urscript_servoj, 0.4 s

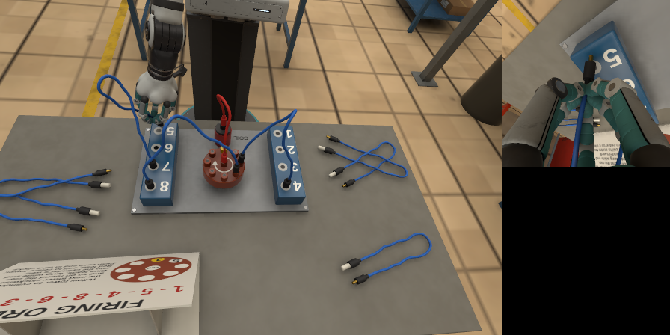R joints 12 31 121 -35 22 13, 517 -155 925, 11 -25 -96, 99 13 8, 7, tips 0 -11 146, 10 -3 145, 5 8 144, -7 12 144, -13 -4 144. Torso joints 755. Base. Camera 1055 63 1537, -54 9 -84, -2 99 12
servoj([0.2163, 0.5351, 2.1180, -0.6142, 0.3852, 0.2265])
rq_move(244)
set_thumb([0.000, -0.011, 0.146])
set_index([0.010, -0.003, 0.145])
set_middle([0.005, 0.008, 0.144])
set_ring([-0.007, 0.012, 0.144])
set_little([-0.013, -0.004, 0.144])
set_torso([0.755])
set_base([0.000, 0.000, 0.0000])

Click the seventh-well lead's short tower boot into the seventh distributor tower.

servoj([0.2782, 0.5983, 2.0421, -0.2478, 0.4219, -0.1726])
rq_move(255)
set_thumb([0.000, -0.006, 0.143])
set_index([0.003, -0.001, 0.141])
set_middle([0.002, 0.002, 0.141])
set_ring([-0.004, 0.004, 0.141])
set_little([-0.005, -0.002, 0.140])
set_base([0.000, 0.000, -0.0002])
